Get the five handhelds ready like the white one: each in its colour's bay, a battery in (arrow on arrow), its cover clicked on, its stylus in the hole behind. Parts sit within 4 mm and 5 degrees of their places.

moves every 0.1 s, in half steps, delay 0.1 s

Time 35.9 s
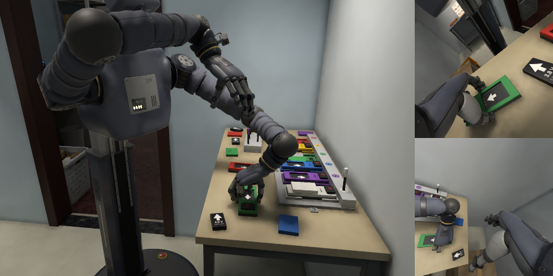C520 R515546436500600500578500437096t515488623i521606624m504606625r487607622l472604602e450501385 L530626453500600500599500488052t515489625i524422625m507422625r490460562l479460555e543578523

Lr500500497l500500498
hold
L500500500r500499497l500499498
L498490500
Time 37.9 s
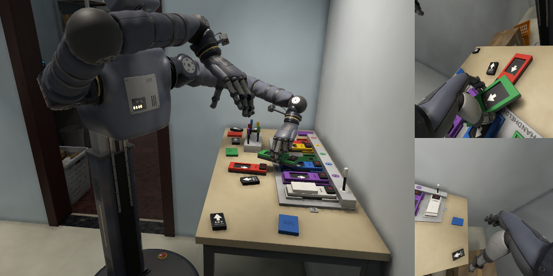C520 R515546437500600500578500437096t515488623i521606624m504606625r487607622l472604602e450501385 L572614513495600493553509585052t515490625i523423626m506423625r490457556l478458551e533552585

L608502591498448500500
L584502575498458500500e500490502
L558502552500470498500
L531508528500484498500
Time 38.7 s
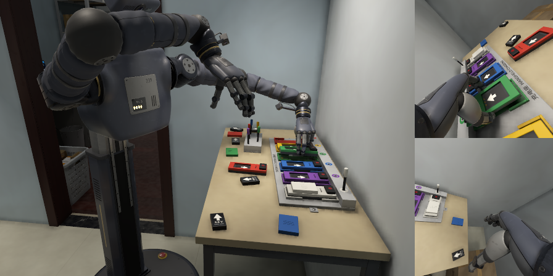C520 R515546436500600500578500437096t515488623i521606624m504606625r487607622l472604602e450501385 L595617534498599489514511598052t515490625i523423626m506423625r490457556l478458551e532550587

hold
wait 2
L497506497500500498500
L495514497499500494500
L496516499
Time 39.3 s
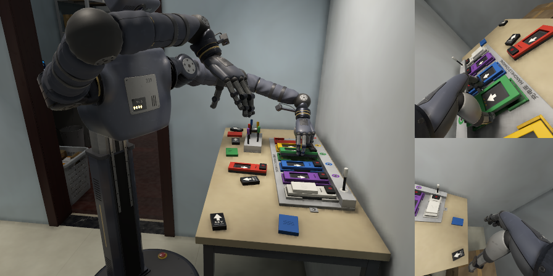C520 R515546436500600500578500437096t515488623i521606624m504606625r487607622l472604602e450501385 L595619534500599489514511598052t515490625i523423626m506423625r490457556l478458551e532550588

L498514499
L498510500
L499508504
L500506502506500499500
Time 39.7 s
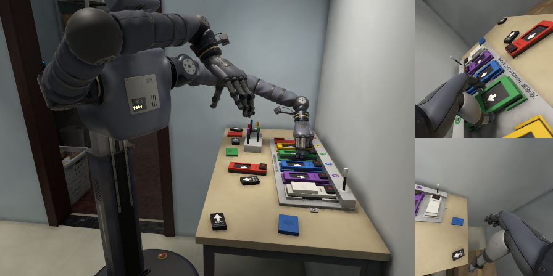C520 R515546437500600500578500437096t515488623i521606624m504606625r487607622l472604602e450501385 L595621534501599489514511598052t515490625i523423626m506423625r490457556l478458551e532550588

L499506496512500497500
L499508494516500496500
L499508494514500497500
hold
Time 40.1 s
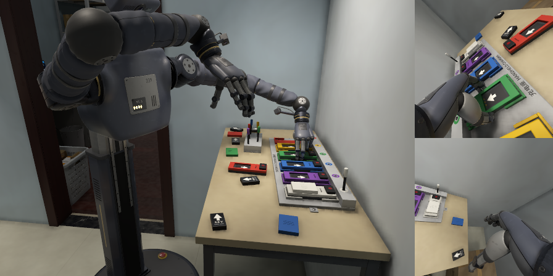C520 R515546436500600500578500437096t515488623i521606624m504606625r487607622l472604602e450501385 L595623534503600498514501599052t515490625i523423626m506423625r490457556l478458551e532550587

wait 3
Lt501472495i500513498m499515496
L500500500t500490500i500504500m500505499
L500498500t500501500i500499500m500499500
L500496500t500502500i499498500m500498500
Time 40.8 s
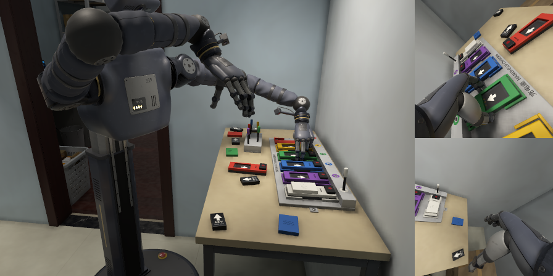C520 R515546436500600500578500437096t515488623i521606624m504606625r487607622l472604602e450501385 L595623534503600499514501599054t515491625i524422626m506422626r490457556l478458551e532550587

L500490500t500502500i499497500m500497500
L498482499t500503500i500496500m500496500
L498458499502500501500t500509500i500488500m500488500r500502503l500502504
L500434500i500487500m500487500r500501503l500501503
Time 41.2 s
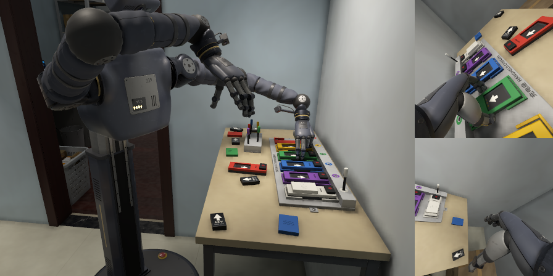C520 R515546437500600500578500437096t515488623i521606624m504606625r487607622l472604602e450501385 L595619534503600499514501599062t515494625i523417626m506418626r490457556l478458551e532549588

L500414500500500500500t500505499r500502506l501502506
L491406498r500501504l501501504
L476410495t500499500r500500502l500500503
L457422492r500500502l500500502
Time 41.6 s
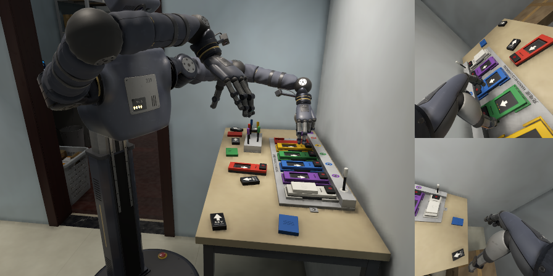C520 R515546436500600500578500437096t515488623i521606624m504606625r487607622l472604602e450501385 L594600533503600500514500599080t515501624i523406626m506406626r490459562l479461557e531541591

L431450486500500502500
L407476481r500500502
L396492479499500504500r500500502l501500501
L396500479
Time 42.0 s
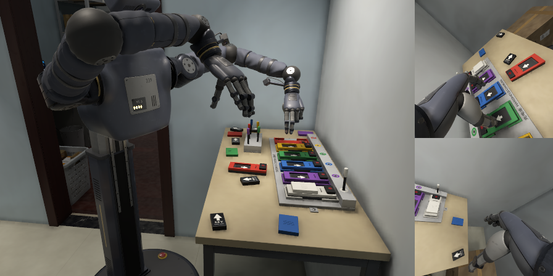C520 R515546437500600500578500437096t515488623i521606624m504606625r487607622l472604602e450501385 L577590530502600500515499599079t515500625i523406626m506406626r490459564l478461559e523523597

L411502482r500501501
L433502485500500502500r500501501
L459502491
L481504496
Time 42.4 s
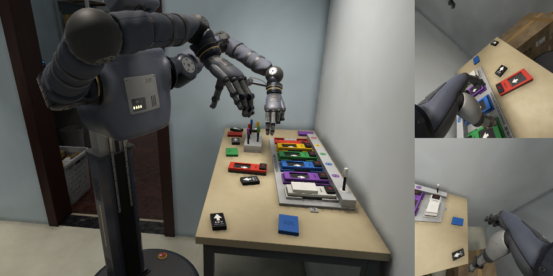C520 R515546436500600500578500437096t515488623i521606624m504606625r487607622l472604602e450501385 L559590526501600500514499599079t515500625i523406626m506406626r490460566l479461560e514510599

hold
hold
hold
hold
hold
